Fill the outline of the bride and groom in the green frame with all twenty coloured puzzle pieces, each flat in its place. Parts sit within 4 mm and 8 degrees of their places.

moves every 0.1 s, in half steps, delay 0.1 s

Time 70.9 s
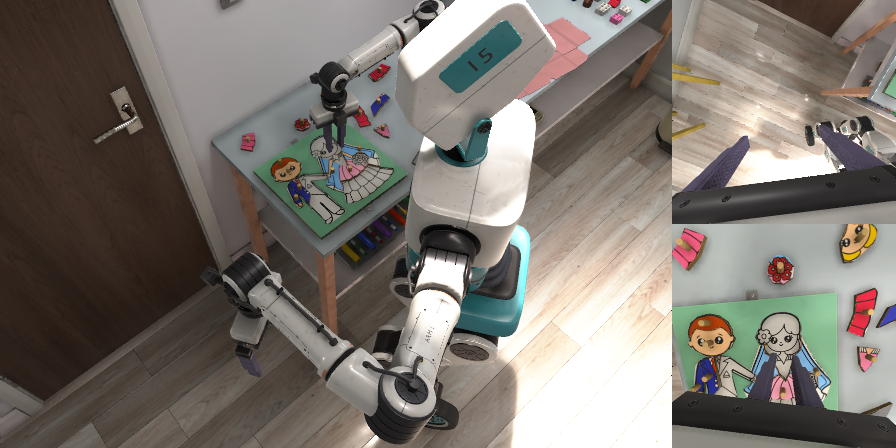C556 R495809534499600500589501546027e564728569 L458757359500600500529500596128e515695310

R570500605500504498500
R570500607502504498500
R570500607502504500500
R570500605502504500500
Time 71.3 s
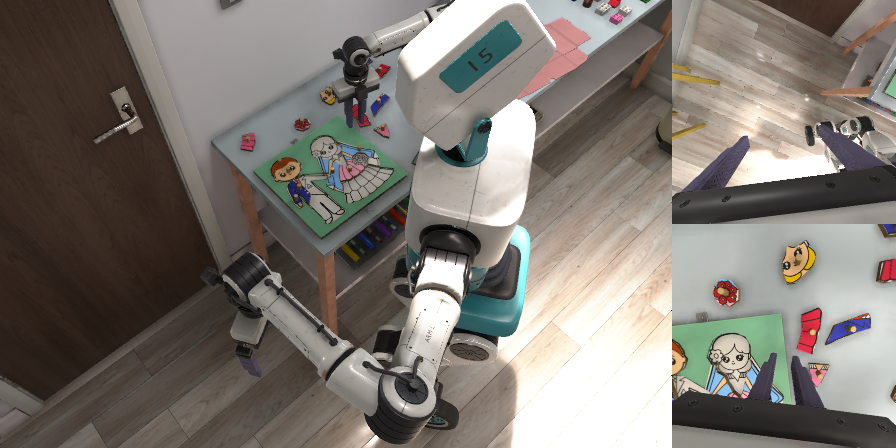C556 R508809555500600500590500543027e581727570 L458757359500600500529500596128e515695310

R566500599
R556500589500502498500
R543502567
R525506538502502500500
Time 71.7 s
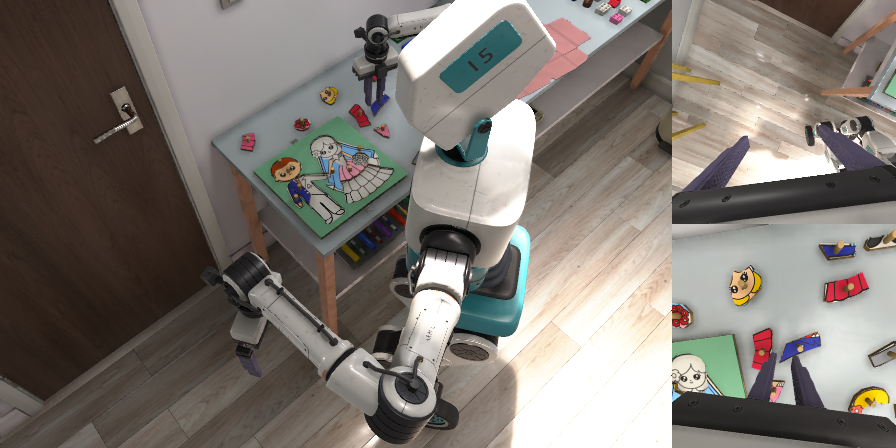C556 R524809578500600499591500541027e597726567 L458757359500600500529500596128e515695310

R510510516502502500500
R504510506
R500508502
hold
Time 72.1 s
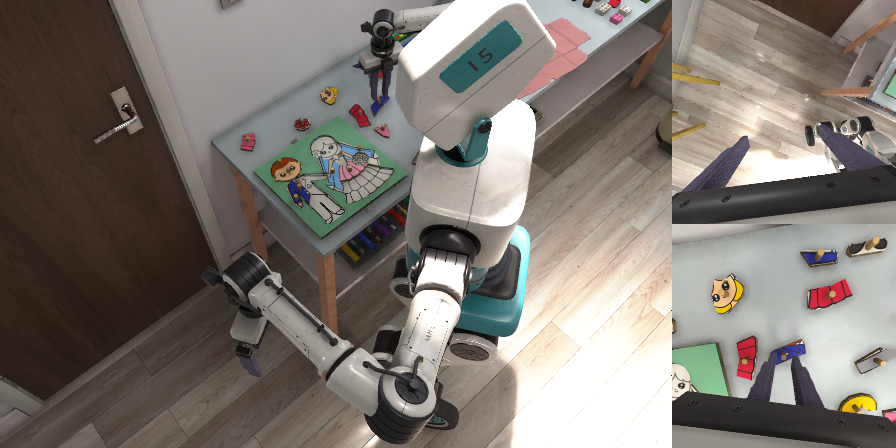C556 R526811581500600500592500540027e598726567 L458757359500600500529500596128e515695310

hold
hold
R500504498
R500510498
R500522500
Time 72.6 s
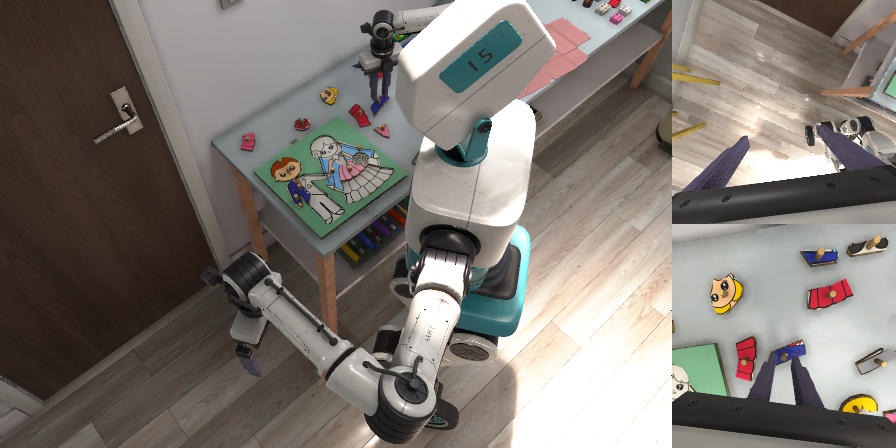C556 R526812581500600500592500540027e598726567 L458757359500600500529500596128e515695310

R500528502
R500524500
R500516500500500500473
hold
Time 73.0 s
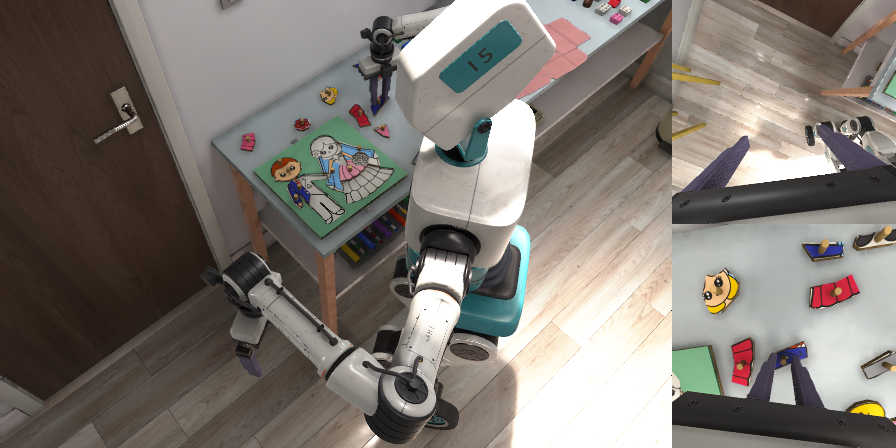C556 R526817581500600500592500540027e596726567 L458757359500600500529500596128e515695310

R500502500
hold
R500498500
R500492500
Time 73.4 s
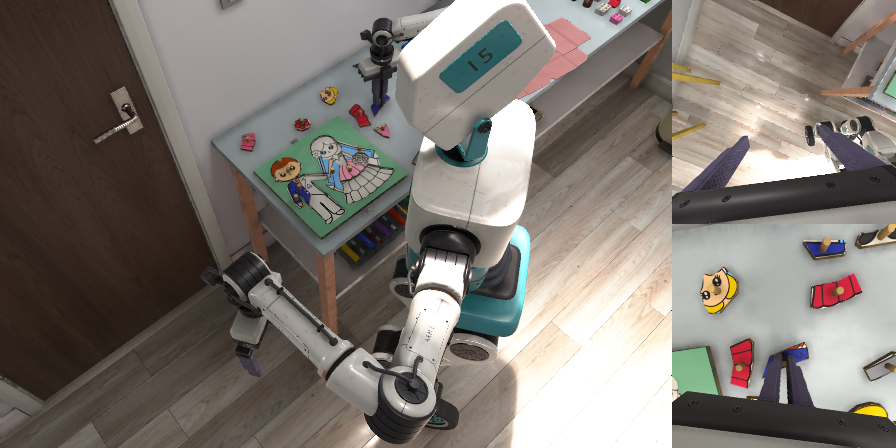C556 R526818581500600500592500540010e596726567 L458757359500600500529500596128e515695310

R500484500
R500466500
R500452498
R496456492500496500500
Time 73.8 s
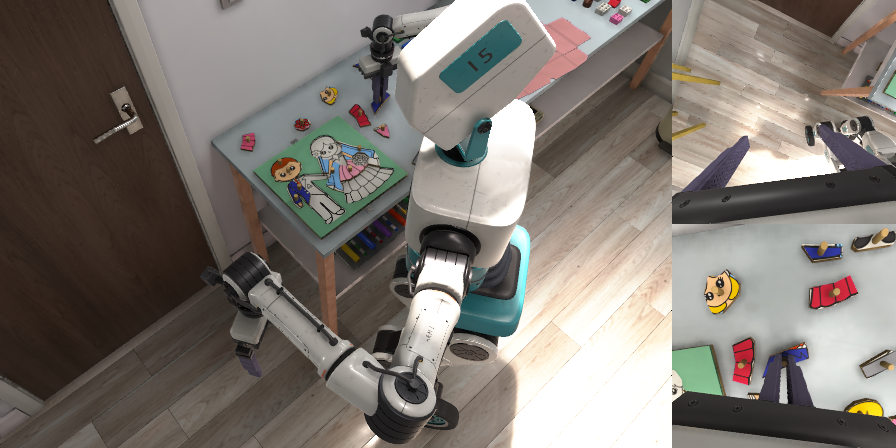C556 R526812581500600500592500540010e598726567 L458757359500600500529500596128e515695310

R490468484500492498500
R473482462500482498500
R457494437500470500500
R445500417500462500500
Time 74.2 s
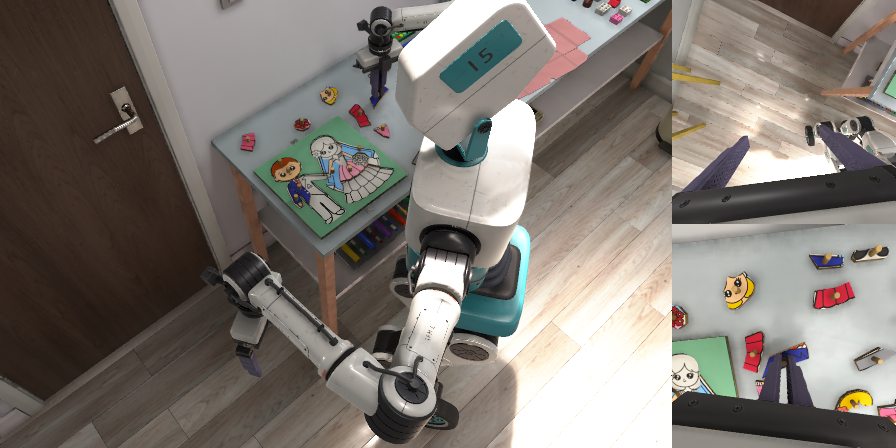C556 R522806575500600500587500549010e594726568 L458757359500600500529500596128e515695310

R438502405498456500500
R434502399498452500500e424502511
R434500397498452500500e416496509
R434500399500452502500e410500500
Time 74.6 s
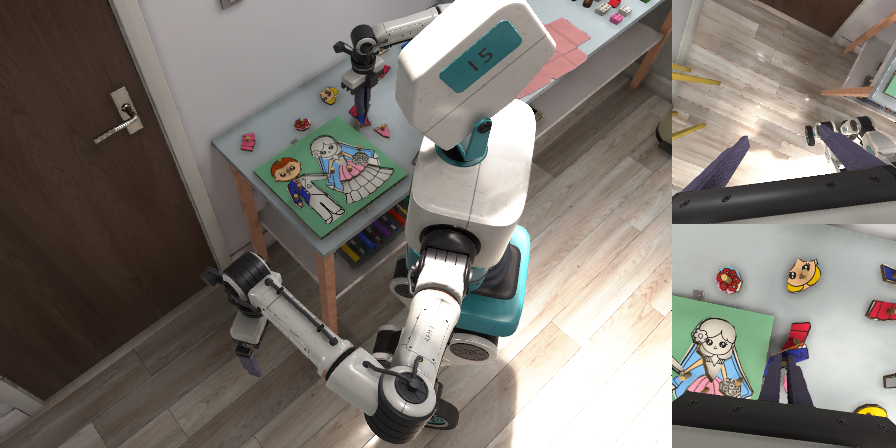C556 R510807557501600500569499573010e583727569 L458757359500600500529500596128e515694310

R434500399500452502500
R434500399498454500500
R434500399498454500500
R434500399498452502500
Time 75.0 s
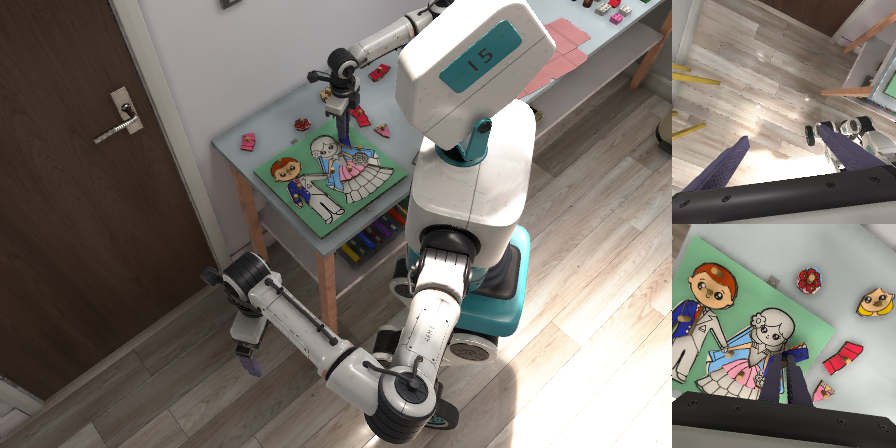C556 R496806535500600500539500592010e562728568 L458757359500600500529500596128e515695310

R434500399500452502500
R436500401500454500500
R438500405500456500500
R447504421498464502500e429500453
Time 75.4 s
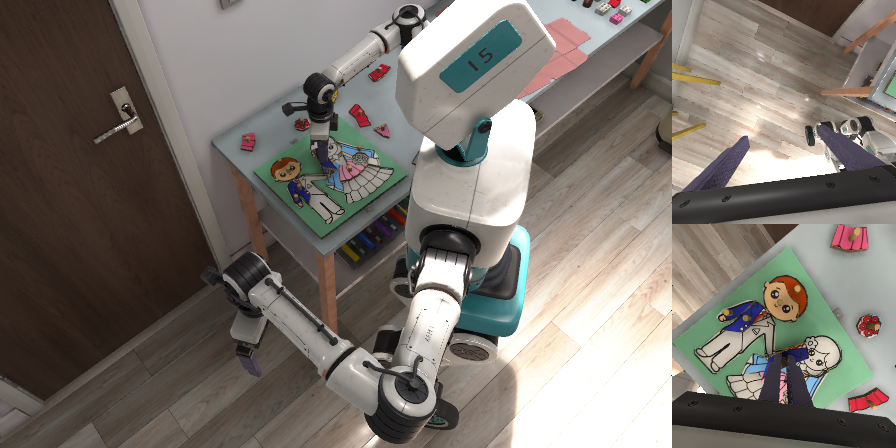C556 R481807513501600500504500600010e538730560 L458757359500600500529500596128e515695310

R461508443498474502500
R479518468500484502500
R492530486
R498526498
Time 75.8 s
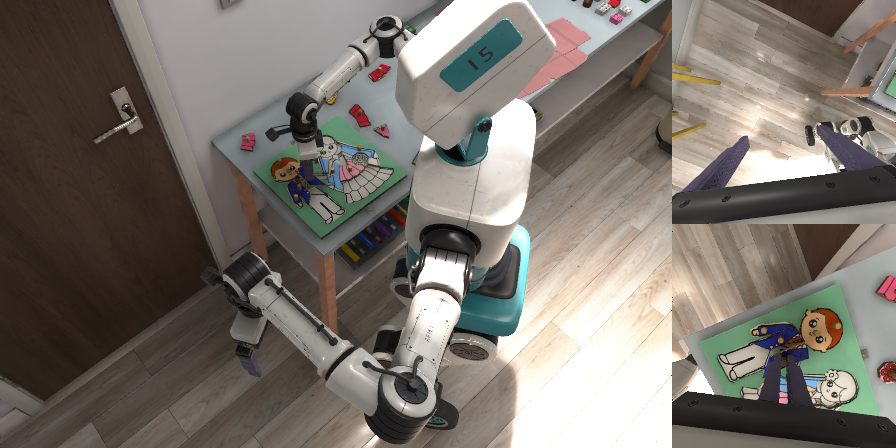C556 R472809500501600500482500598010e526730551 L458757359500600500529500596128e515694310

R500516500
hold
R500502500
hold
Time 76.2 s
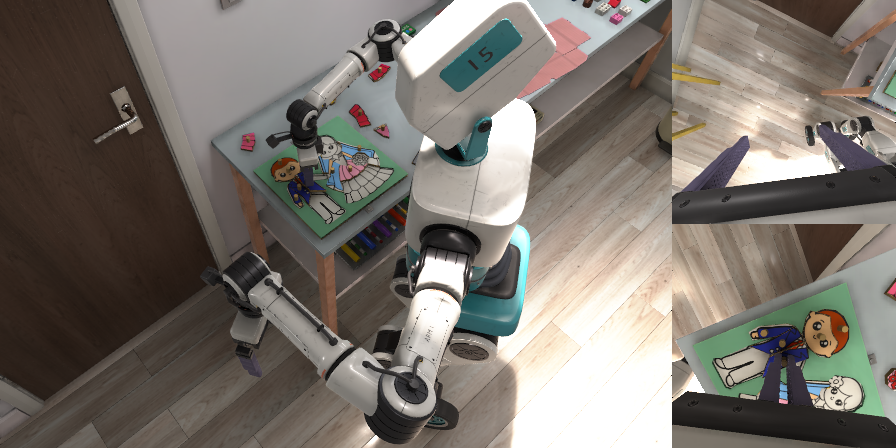C556 R472813499500600500482500598010e526732550 L458757359500600500529500596128e515694310

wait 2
R502500500
R502502500500502500500
R500508500
R500512500
R500512500
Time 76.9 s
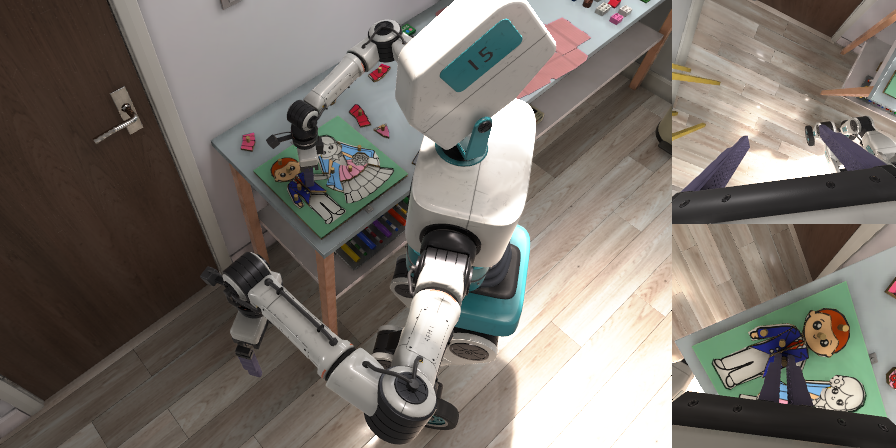C556 R472813499500600500483500599010e526733550 L458757359500600500529500596128e515694310

R500510500
R500508500
R500506502500498500500
R500504502
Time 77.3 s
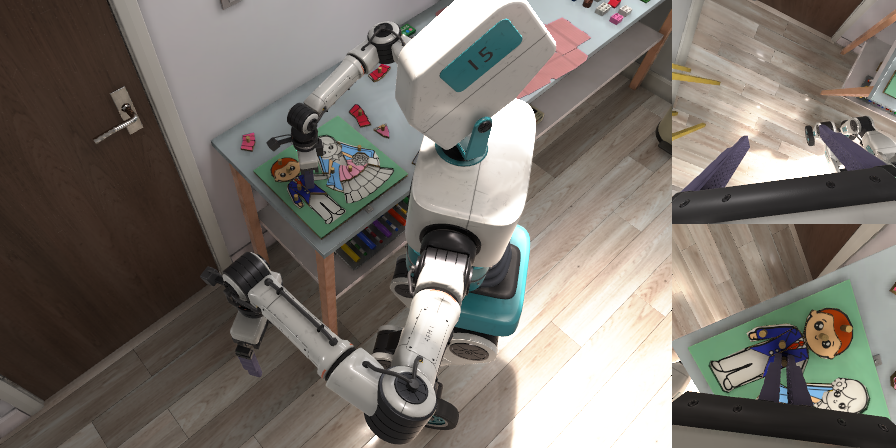C556 R472816499500600500483500599010e526734550 L458757359500600500529500596128e515694310

hold
hold
R500504500500500500517
hold
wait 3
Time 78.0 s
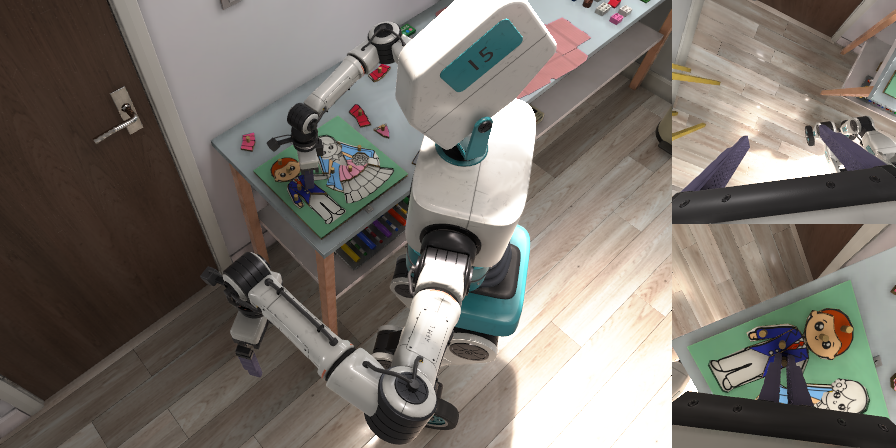C556 R472816499500600500482500598021e526734550 L458757359500600500529500596128e515694310

hold
R500496502
R500490502
R500480500
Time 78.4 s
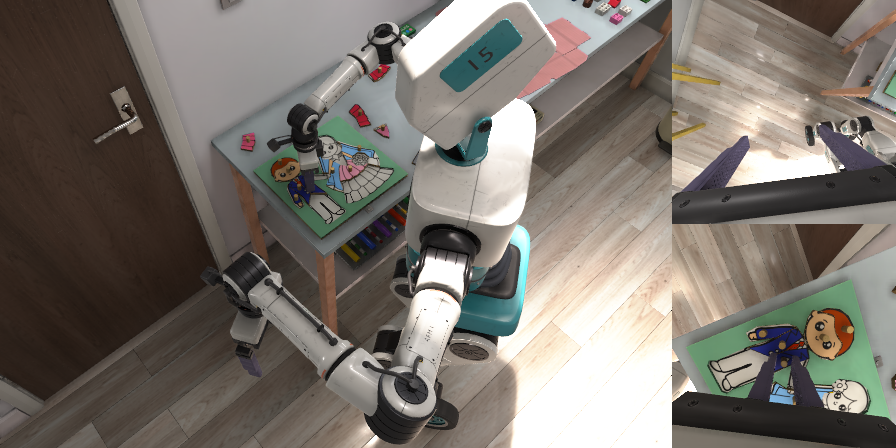C556 R472816499500600500482500598027e526734550 L458757359500600500529500596128e515694310

R500470498
R506470500500502500500
R516478506500506498500
R538488515500514494500
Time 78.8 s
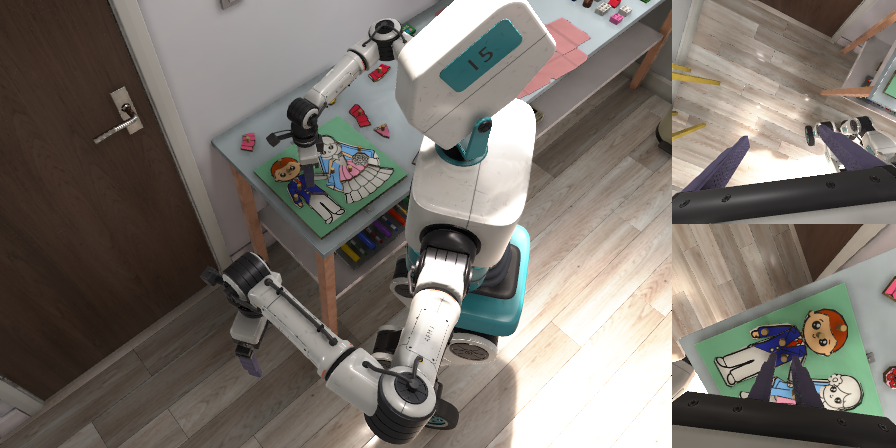C556 R473811499500600500483500598027e526732551 L458757359500600500529500596128e515694310

R568496523500526490500
R592500530500534488500
R607500534500538488500
R613500536500540486500
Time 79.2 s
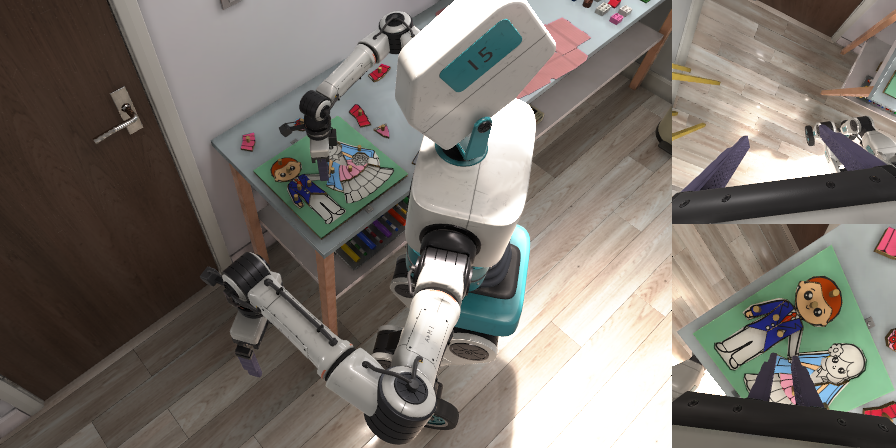C556 R489809505507600500504500600027e539731560 L458757359500600500529500596128e515694310

R613500538498540484500
R613498538496540486500
R613498538494542486500
R615498536494542486500
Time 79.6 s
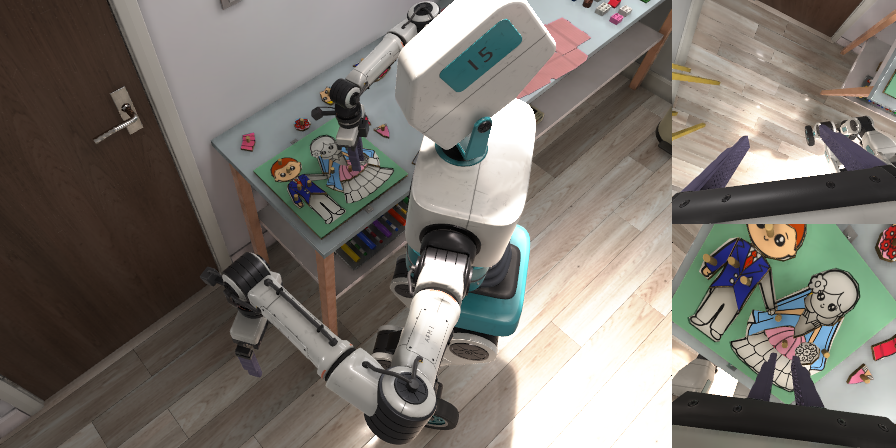C556 R514809513515599494534500594027e562730568 L458757359500600500529500596128e515695310

R613500536494540486500
R613500536492540486500
R613498538492540486500
R603498534492536490500
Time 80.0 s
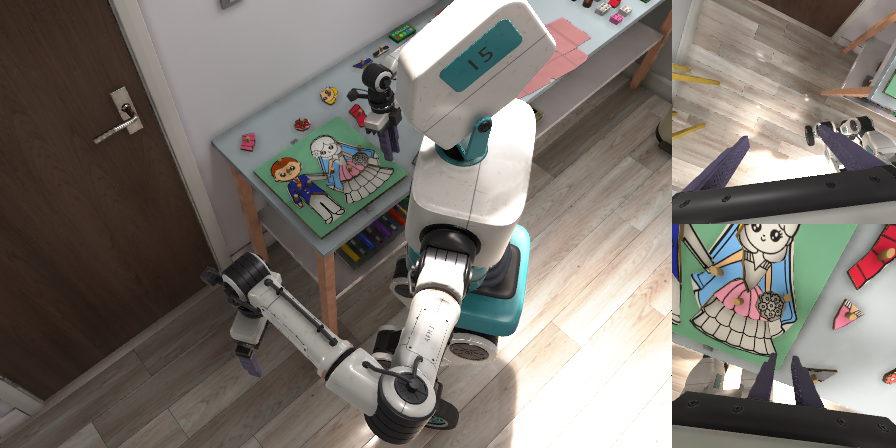C556 R539809521521596483561501579027e593727568 L458757359500600500529500596128e515695310

R588500528492530492500e617484464
R562502521494522492500e581492469
R534506513498512496500e538498483
R514510506500506498500
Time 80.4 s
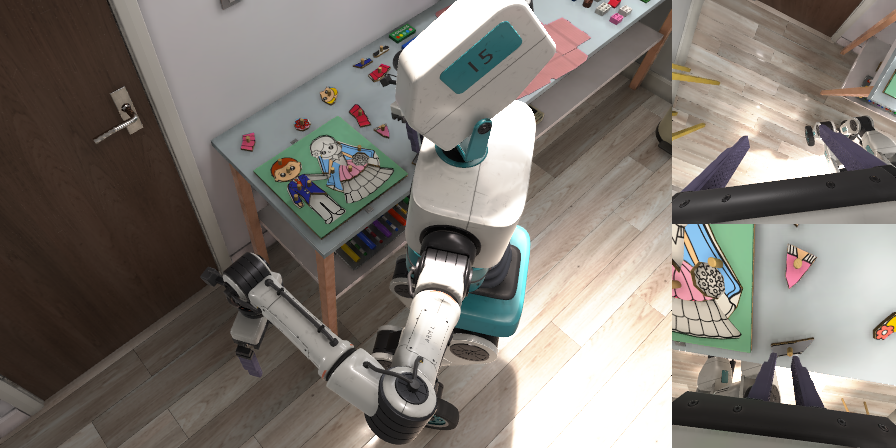C556 R555809526521594474576501565027e612724561 L459757359500600500529500596128e516695310

R504510502
hold
R500502500
hold
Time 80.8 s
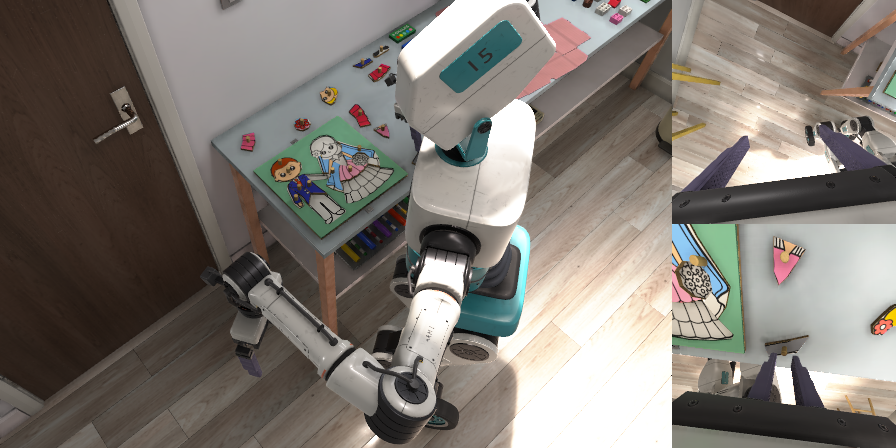C556 R557810527521594473577500563027e612724561 L458757359500600500529500596128e515695310

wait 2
R500506500
R500512500
R500522500
R500528500
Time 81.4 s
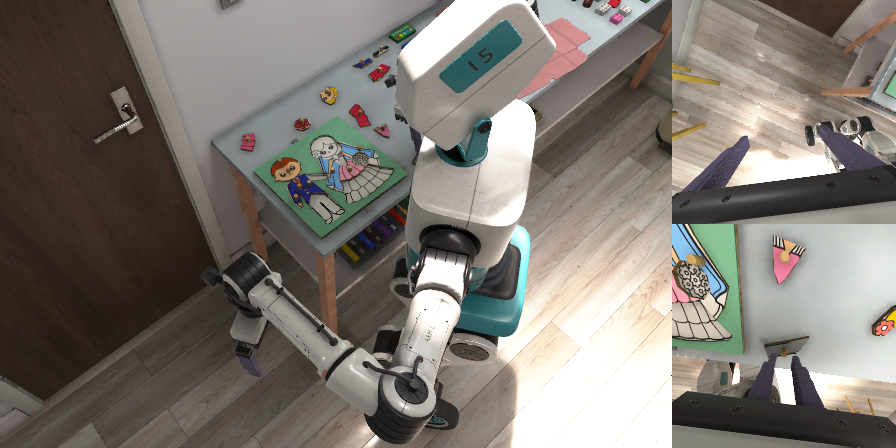C556 R557812527521594474577500564027e611724562 L458757359500600500529500596128e515695310

R500524502
R498514500500500500473
R500506500
R500502500
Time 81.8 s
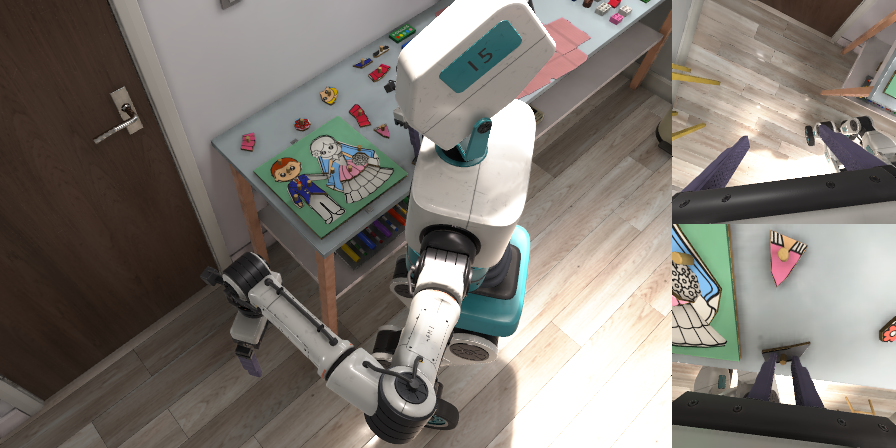C556 R556817527522594473577500564027e609724563 L458757359500600500529500596128e515695310

hold
hold
hold
hold
R500492500
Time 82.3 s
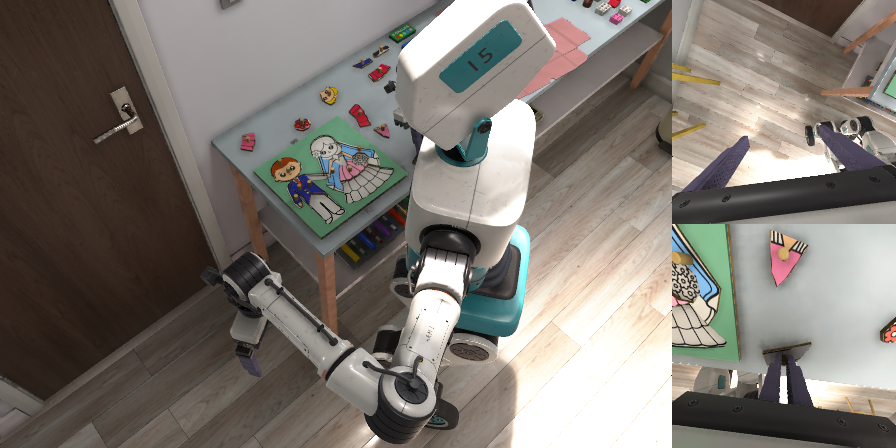C556 R557817527522594474577500564010e609724563 L458757359500600500529500596128e515695310

R500480500
R500462500
R498450500500498500500
R490456494500494498500
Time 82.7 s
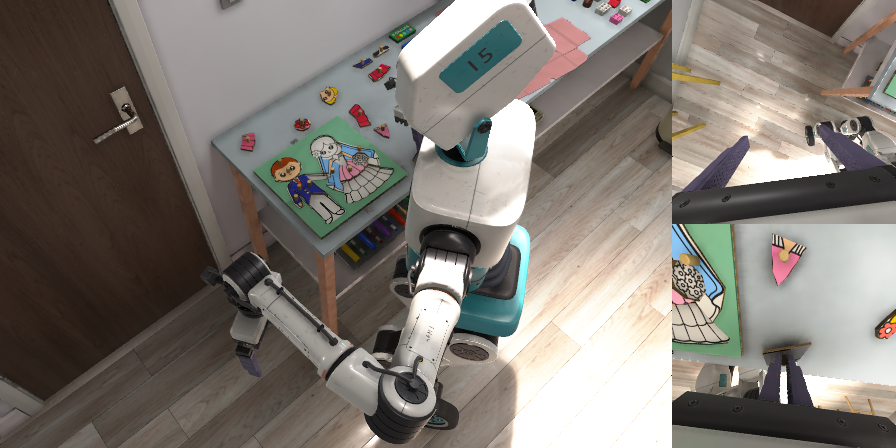C556 R556812527521594474577500563010e611723562 L458757359500600500529500596128e515695310

R474472486500486498500
R447488467500472498500
R419496453500460500500
R399500442498450500500e317522533
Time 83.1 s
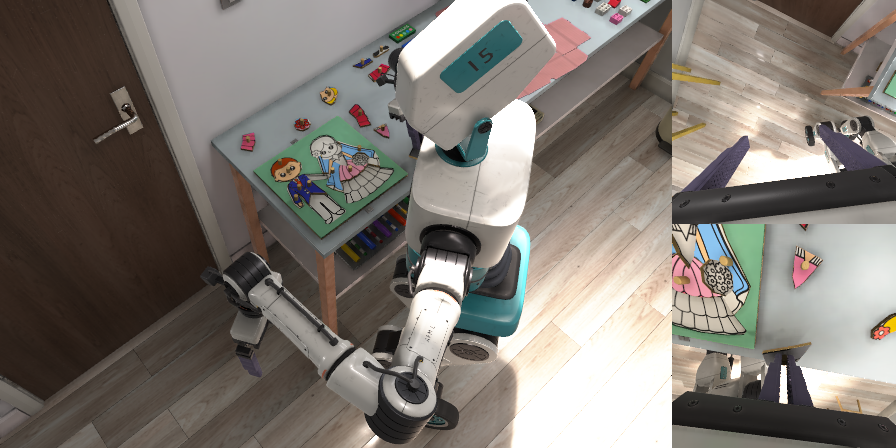C556 R548805522526594478566499575010e592727568 L459757359500600500529500596128e515695310

R391502436498446500500
R387500434500444502500
R387500432500444504500
R389500432498444502500
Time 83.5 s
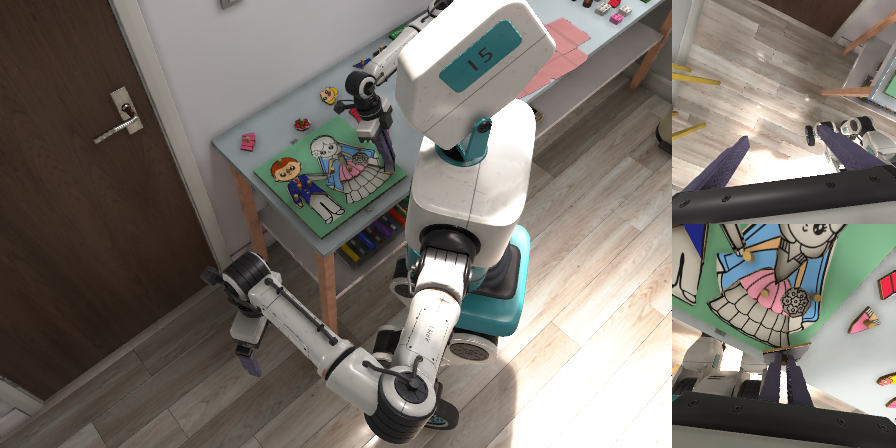C556 R527806510533594488536499593010e560730568 L458757359500600500529500596128e515695310

R387500432498444502500e351504421
R387502432500444502500e368500410
R391502436500444502500e386500402
R407504444498452502500e412500408
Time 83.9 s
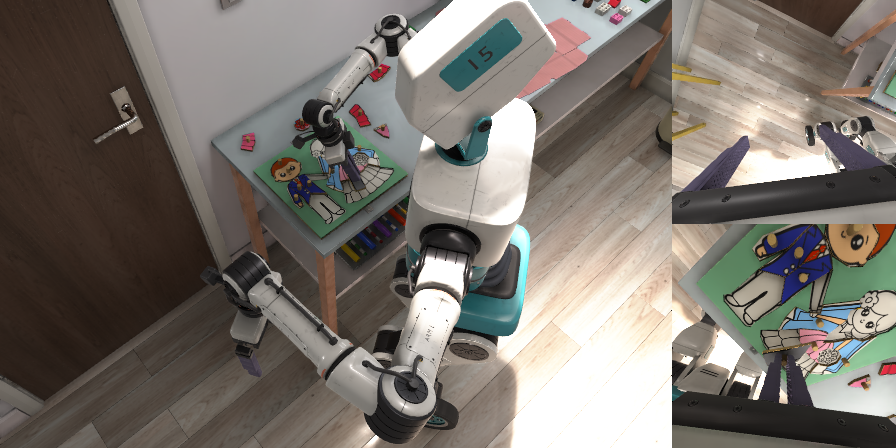C556 R500806494535593504489500599010e521731546 L458757359500600500529500596128e515694310

R425506457498462504500
R454518475500476504500
R478530490500490502500
R494530498
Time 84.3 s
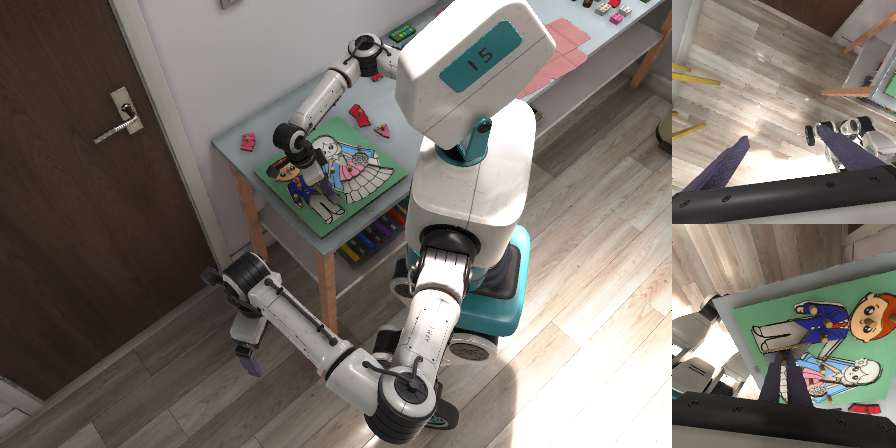C556 R486808486533594512465500594010e512733534 L458757359500600500529500596128e515695310

R498520500
R500510502
hold
hold
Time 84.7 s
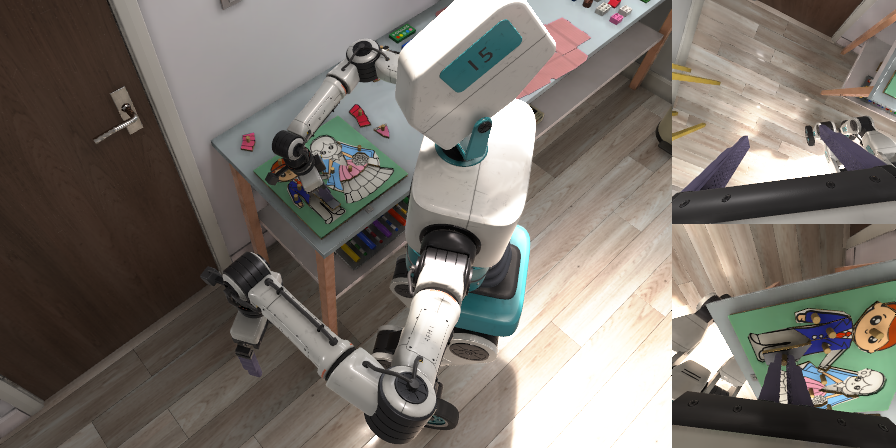C556 R486812486532594512465500594010e512734534 L458757359500600500529500596128e515695310

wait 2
R500500498
R502502498
R502506498500502500500
R500510498
